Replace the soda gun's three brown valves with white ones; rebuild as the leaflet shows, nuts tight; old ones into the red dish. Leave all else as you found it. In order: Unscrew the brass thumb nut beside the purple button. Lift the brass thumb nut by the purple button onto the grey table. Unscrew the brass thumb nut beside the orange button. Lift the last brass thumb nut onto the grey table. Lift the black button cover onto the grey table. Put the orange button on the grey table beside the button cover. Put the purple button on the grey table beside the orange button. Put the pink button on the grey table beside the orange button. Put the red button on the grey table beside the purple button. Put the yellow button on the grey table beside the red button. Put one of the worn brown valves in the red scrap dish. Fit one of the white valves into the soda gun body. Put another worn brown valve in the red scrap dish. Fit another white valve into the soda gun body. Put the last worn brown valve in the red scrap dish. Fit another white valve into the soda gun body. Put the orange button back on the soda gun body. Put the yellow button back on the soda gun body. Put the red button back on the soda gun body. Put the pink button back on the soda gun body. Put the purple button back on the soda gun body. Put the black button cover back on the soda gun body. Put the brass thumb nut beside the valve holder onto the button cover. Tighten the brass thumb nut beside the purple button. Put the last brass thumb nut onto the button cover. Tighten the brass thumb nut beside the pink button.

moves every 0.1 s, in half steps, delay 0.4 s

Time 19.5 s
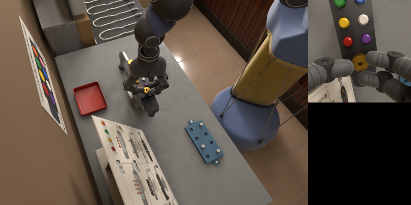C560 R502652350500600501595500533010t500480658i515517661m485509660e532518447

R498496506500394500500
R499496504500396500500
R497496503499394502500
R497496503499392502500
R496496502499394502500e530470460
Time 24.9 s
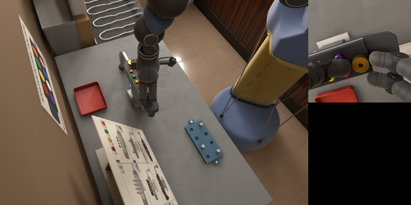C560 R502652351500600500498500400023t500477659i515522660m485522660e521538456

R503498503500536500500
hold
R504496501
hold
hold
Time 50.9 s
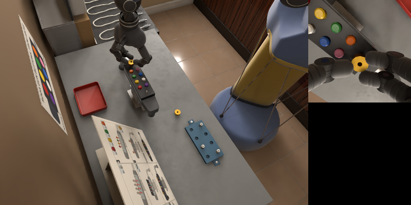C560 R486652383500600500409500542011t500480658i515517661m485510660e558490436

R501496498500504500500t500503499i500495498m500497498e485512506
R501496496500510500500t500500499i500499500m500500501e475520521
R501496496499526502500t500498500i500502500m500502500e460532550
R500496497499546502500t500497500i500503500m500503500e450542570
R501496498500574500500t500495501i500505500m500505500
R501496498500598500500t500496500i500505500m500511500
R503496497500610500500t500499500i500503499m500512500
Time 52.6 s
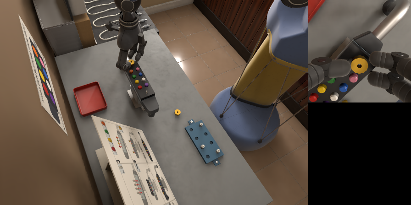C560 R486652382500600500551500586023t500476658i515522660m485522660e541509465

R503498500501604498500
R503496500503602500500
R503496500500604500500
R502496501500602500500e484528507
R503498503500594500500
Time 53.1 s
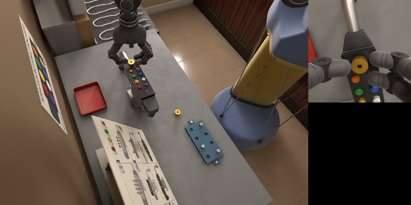C560 R486652382500600499600500500023t500476658i515522660m485522660e534521474

R504496501500590500500e486522501
R503496500500592500500
R500496503500598500500
R502498501500604500500
R504498501500606500500
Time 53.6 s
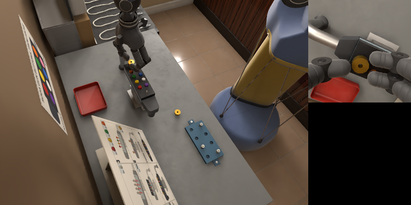C560 R486652382500600500568500427023t500477658i515522660m485522660e531527477

R503496500500604500500
R504496501500604500500e483536505
R503496503500602500500
R503496503500600500500
R503498500498580499500
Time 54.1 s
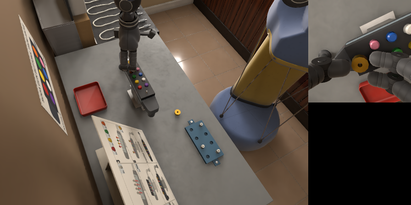C560 R486652382500600500486500401023t500477658i515522660m485522660e527536481

R503498500500544500500
hold
hold
hold
R503498503t500505500i500495500m500495500e502490494
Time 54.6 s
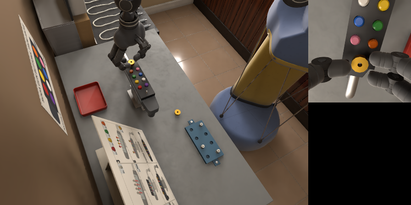C560 R486652382500600500415500447023t500477658i515522660m485522660e523545483

R503498503500498500500e508478491
R504496501500494500500i500495500e509474489
R504496501498488499500t500498500i500495500m500495500e506484492
R503496500498472499500i500495500m500495500e498502496
R502498501500454500500i500495500
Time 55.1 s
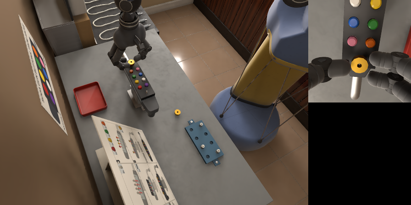C560 R486652382500600500412500453021t500477658i515521660m485521660e524544483

R503498503500430500500i500500499m500495500
R506498502500410500500m500495500
R506496502500400500500m500495500
R507496501500398500500m500495500
R508496499499398502500t500502500m500500499e514468483
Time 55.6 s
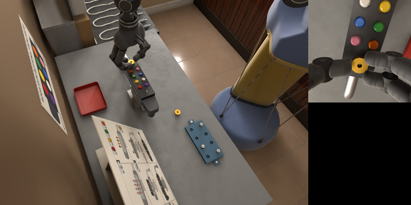C560 R486652382500600500423500437015t500477659i515515661m485514660e525539481

R510498500499398502500t500505499i500497499m500499499
R509496502500396500500i500497499m500499499
R507496503500394500500t500505499i500496499m500497499
R507496503500394500500t500505498i500496498e515466479
R507496503500394500500t500505498i500495498m500496498e517464475
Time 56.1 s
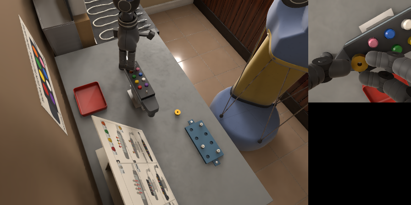C560 R486652382500600500506500400013t500478659i515517660m485510660e530529478

R507498503500394500500t500506497i500494497m500495497e516466474
R506498505499394502500e517468475
R506498505500394500500t500507497i500493497m500494497
R505498507500392500500
R503498505500392500500
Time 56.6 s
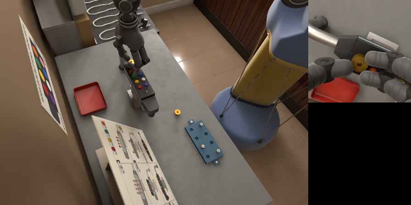C560 R486652382500600500579500439011t500480659i515516660m485511660e534521473

R503498505499394502500t500508496i500492496m500493496
R503498505499394502500
R502498504502392501500e523466456
R502498504502394501500
R500498503500394500500
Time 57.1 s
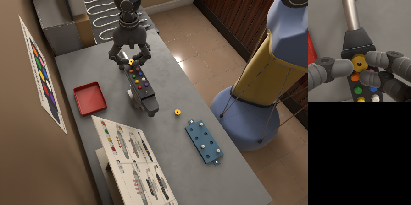C560 R486652382500600500596500529011t500480659i515516661m485510660e540511466

R500498503500392500500
R500498503499394502500e522472451
R500498503499394502500
R500498500499394502500
R500498500500392500500
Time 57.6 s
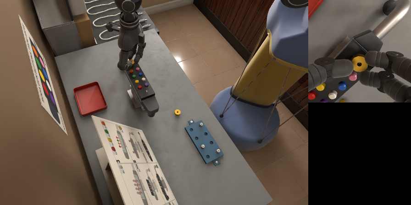C560 R487652382501600500522500597011t500480659i515516661m485510660e548501455

R501498498500392500500
R501498498499390502500
R501498498499412502500
R503498497500456500500
R504498498500486500500
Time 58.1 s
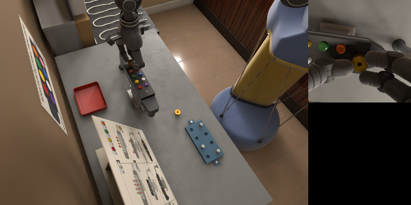C560 R487652383500600500441500581011t500480659i515516661m485510660e553494445

hold
hold
R503496500
hold
hold
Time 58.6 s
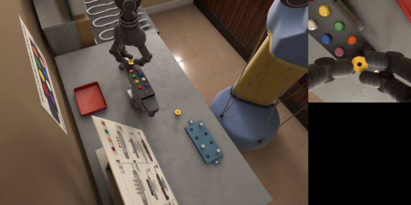C560 R486651383500600500406500534011t500480659i515516661m485510660e558491437

R503496500
R504496498500502500500t500505498i500495498m500496498
R504498495500504500500t500501500i500499500m500499500e482514509
R504498495500514500500t500499500i500501500m500501500e470524530
R504498495500532500500t500497500i500503500m500503500e456538560
R503498497500554500500t500495500i500504500m500504500e448546571
R503498497499580502500t500494500i500506500m500508500
R503498497499598502500t500498500i500503500m500511500
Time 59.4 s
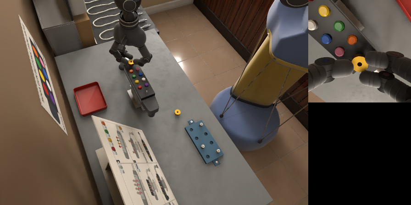C560 R486651383500600501407500536011t500480659i515517661m485511661e557491438

R504498498500604500500t500501500i500502499m500511499
R503496500500606500500i500500499m500505499
R503496503500606500500m500500499
R503496503500606500500m500498500
R503496503500606500500
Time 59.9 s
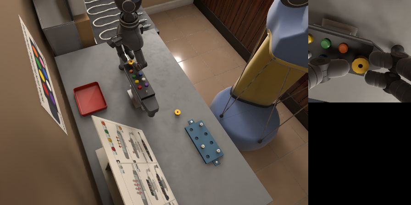C560 R486652382500600500446500584024t500475659i515522661m485521660e548499454

R503496500500606500500
R503498500500606500500
R503498500500606500500e472542521
R502498501501606498500
R503496500501606498500
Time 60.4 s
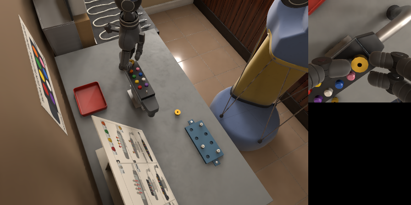C560 R486652382500600500538500592023t500477659i515522660m485522660e541509465

R503496500500606500500
R503498503500606500500
R503496503500602500500
R504496501500596500500e486522501
R503496500500592500500
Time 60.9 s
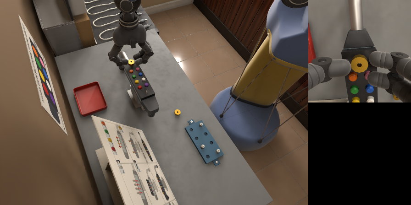C560 R486652382500600500598500522023t500477659i515522660m485522660e535519472

R503496500501592498500e486524501
R502498501500598500500
R500498503500600500500
R502496501500602500500
R504496501500602500500
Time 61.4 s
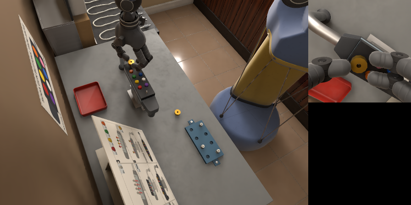C560 R487651382500600500578500438023t500477659i515522660m485522660e531527477

R504496501500602500500e482534506
R504498501500600500500
R503496500500600500500
R503498500500600500500
R503496503500600500500
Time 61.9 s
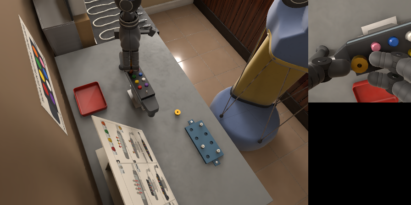C560 R486652382500600500499500400023t500477659i515522660m485522660e527536481

R503498503498592499500
R503496500500556500500
R504498501500522500500
R503496500e499498494
hold
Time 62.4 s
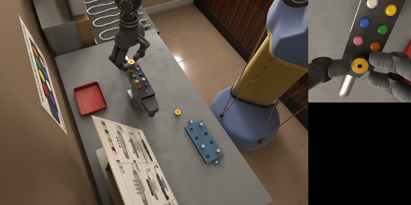C560 R486652382500600500421500439023t500477659i515522660m485522660e523544483

hold
hold
hold
R502498504
hold
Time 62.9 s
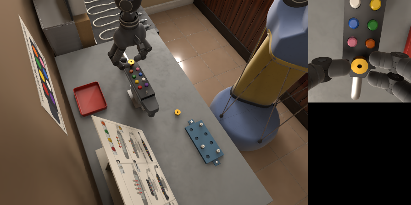C560 R486652382500600500412500453023t500477659i515522660m485522660e523546483

hold
Ri500499500
R503496500500498500500t500505500i500495500m500495500e501494493
Re504482488
R504496501500494500500i500495500e509474489
R503496500500488500500t500498499i500495500m500495500e506480489
R502496501500474500500i500495500e498502496
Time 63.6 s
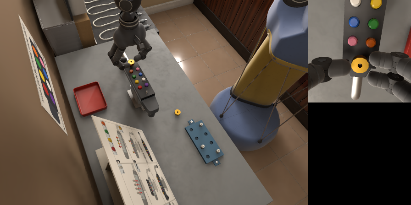C560 R486652382500600500412500453023t500477659i515522660m485522660e523546484

R502496501500454500500t500498500i500495500m500495500
R503498503500428500500i500499500m500495500
R504496501500410500500t500502500i500499499m500500499
R506496502500400500500t500505498i500497498m500499499
R504498501499398502500t500507496i500493496m500497497
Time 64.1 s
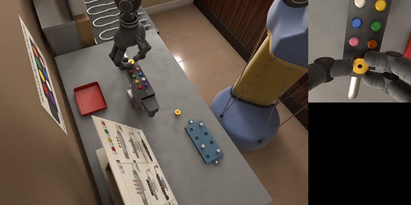C560 R486652382500600500417500444014t500479658i515515660m485515660e525541482

R504496501499398502500t500508496i500492496m500495497e513468484
R504496501500400500500
R504496501500398500500t500508497i500491496m500493497
R504496501500396500500
R504496501499396502500
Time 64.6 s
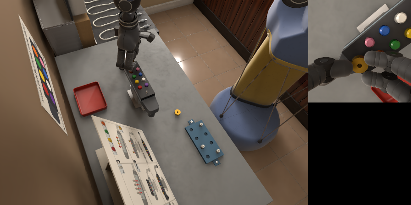C560 R486652382500600500480500402013t500479658i515515661m485514660e527535480

R504498501499396502500e518464478
R503498503499394502500
R503498503502392501500
R503498503502394501500
R504498501500394500500
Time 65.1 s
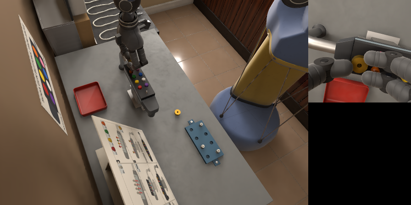C560 R486652382500600500566500425012t500479658i515515661m485514660e531526476

R503498503500396500500
R503498503500394500500e519466467
R503498500500394500500
R503498500500394500500
R503498500499394502500
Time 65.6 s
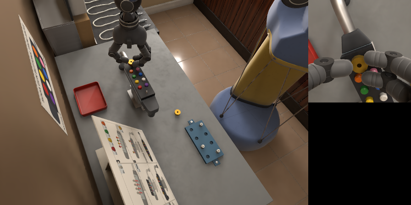C560 R486651382500600500598500520012t500479658i515515661m485514660e538513468

R504498501499396502500e522470461
R503498500500394500500
R503498500500394500500
R503498500499394502500
R504498501499396502500
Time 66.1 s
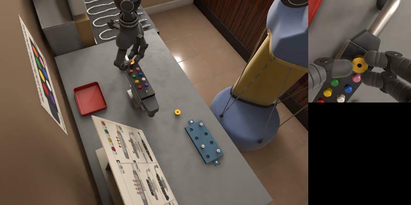C560 R486651382500600500549500587012t500479659i515515661m485514660e544506461

R503498500500394500500
R503498500500392500500
R503498500499390502500
R503498500499414502500
R503498500500456500500
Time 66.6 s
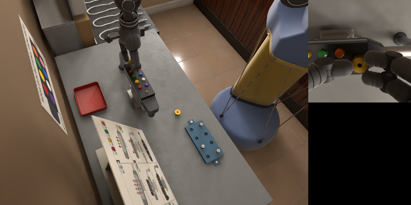C560 R486651382500600500457500590012t500480659i515515661m485514660e551497450

hold
hold
hold
R503496503500500500500
hold
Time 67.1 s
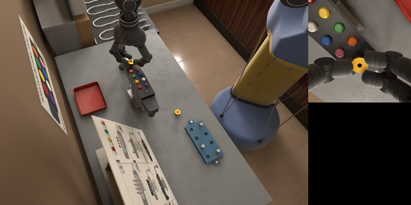C560 R486651382500600500406500533012t500480659i515515661m485514660e556492440

hold
R503496500
R503496500500502500500t500505498i500494497m500496498
R503498500500506500500t500501500i500499500m500499500e484514510
R503498500500514500500t500499500i500501500m500501500e472524531
R503498500499532502500t500497500i500503500m500503500e456540557
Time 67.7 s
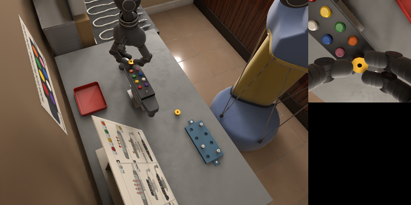C560 R486651382500600500406500533012t500480659i515515661m485514660e557492440

R503498500500556500500t500495500i500504500m500504500e449550569
R503498503500582500500t500495500i500507500m500507500
R503496503500598500500t500499500i500505499
R503496500500604500500t500501500i500503499
R503496500500606500500
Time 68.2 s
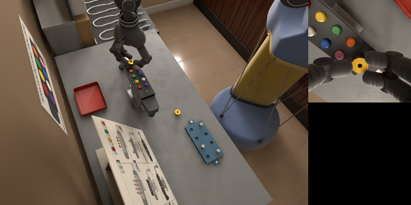C560 R486651382500600500412500548016t500478659i515517661m485516660e553495447

R503498500500606500500
R502496501501606498500
R502496501501606498500
R502496501503606500500
R504498501502606501500
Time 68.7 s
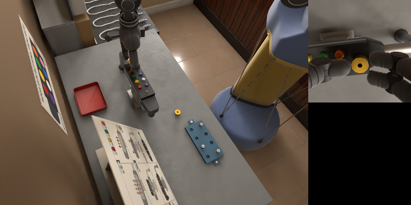C560 R486651382500600499482501598023t500476659i515522661m485522661e544505461

R504498501500606500500
R504498501500606500500
R502496501500606500500
R502496501500604500500e476538514
R503496500500602500500
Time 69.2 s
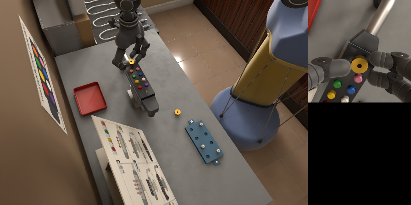C560 R486652382500600500571500571023t500476659i515522661m485522661e538515470

R504498501501598498500e484524500
R504498501501594498500
R502494501500592500500e486526504
R502496501500596500500
R503498503500598500500
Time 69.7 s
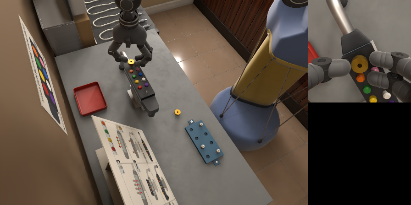C560 R486651382500600500599500484023t500476659i515522661m485522661e532525476

R503498500500600500500
R503498500500600500500
R502496501500602500500e482536506
R504496501500602500500
R504496501500602500500
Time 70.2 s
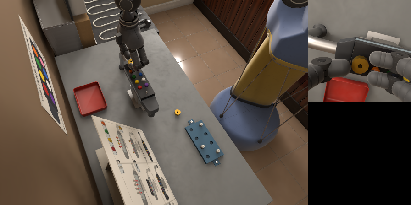C560 R486652382500600500545500411023t500476659i515522661m485522661e528534480

R504498501500602500500
R502498501500600500500e486532504
R502496501500596500500e499496494
R503496500500590500500e503488493
R504494501500564500500
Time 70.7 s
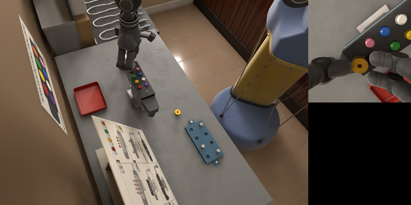C560 R486651382500600500464500407023t500476659i515522661m485522661e525541482

R504498501498528499500
hold
R503498503500500500500
hold
Rt500503500i500498500m500498500
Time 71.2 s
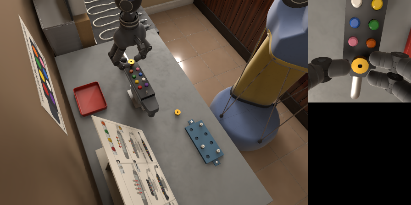C560 R486651382500600500411500454023t500476659i515522661m485522661e524542482

Rt500506500i500494500m500494500e499496494
R503496500500498500500e505482491
R503496500500496500500t500504500i500494500m500494500e505482491
R503496500500492500500t500499499i500494499m500494499
R502498501500478500500t500498499i500499499m500494499
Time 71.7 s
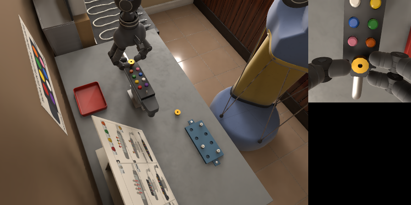C560 R486652382500600500411500454021t500478659i515521661m485521661e524543483

R502498501500460500500m500493499
R504498501499436502500m500494499
R504496501499414502500m500494499
R507496501500400500500t500501500m500497499e513470484
R508496499500396500500t500504499i500497499m500498498
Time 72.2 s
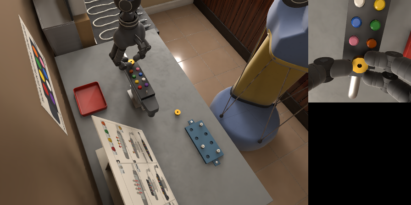C560 R486651382500600500417500445014t500479658i515515660m485515661e526538481

R508496499500398500500t500507497i500494498m500496497
R507496501500396500500t500508496i500493497m500494496e514468480
R509496502500394500500
R509496502500392500500t500508496i500492497m500493496
R509496502500392500500
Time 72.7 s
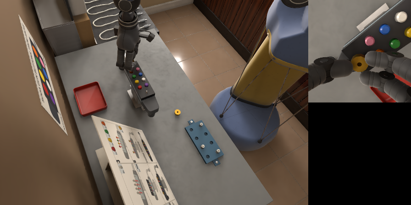C560 R486651382500600500481500402011t500480658i515516660m485511661e529531479

R507496503499392502500e517464475
R507496503499394502500t500509496
R506496505500394500500
R505496504500392500500
R505496504500392500500e521466465
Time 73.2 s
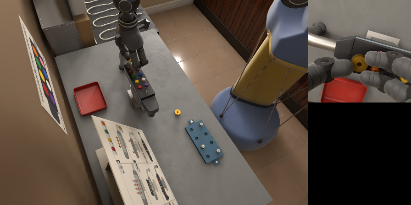C560 R486651382500600500569500428011t500480658i515516660m485511661e534522473

R505498504499394502500
R503498505499392502500
R502496504499394502500
R502498504502392501500e522468454
R500498503502392501500
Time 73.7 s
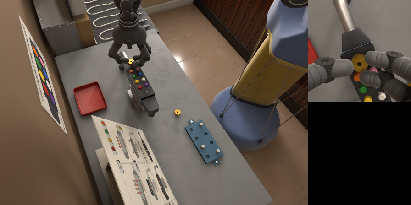C560 R486651382500600500597500524011t500480659i515516661m485511661e541509465

R500498503500394500500
R500498503499394502500
R500498503499394502500e521474452
R500498500499394502500
R500496500500390500500
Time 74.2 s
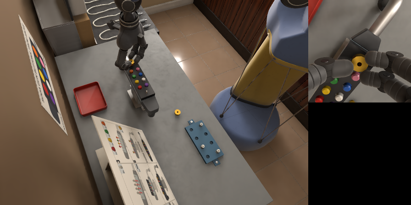C560 R487651382500600501545499589011t500480659i515516661m485511661e547502457

R500496500500388500500
R500494500499390502500
R501494498499394502500
R501494498500408500500e508494471
R503494497500446500500
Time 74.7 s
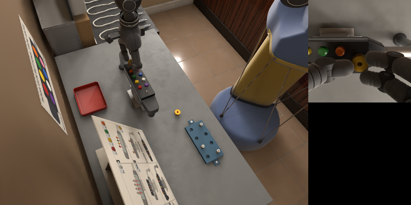C560 R487651382500600501453500588011t500481659i515516661m485511661e554494445

Rt500507496i500490494
R503496500
hold
R503494500
R503490500e486510514
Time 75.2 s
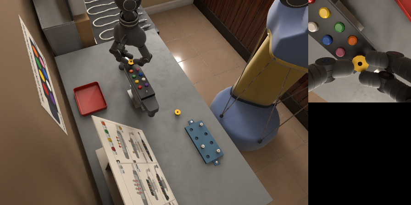C560 R486651382500600501407500536010t500481659i515517661m485510660e559490436

R503488500497500500500e484512523
Rm500496498e486510514
R503494500
Rt500506497i500492495m500497499
hold
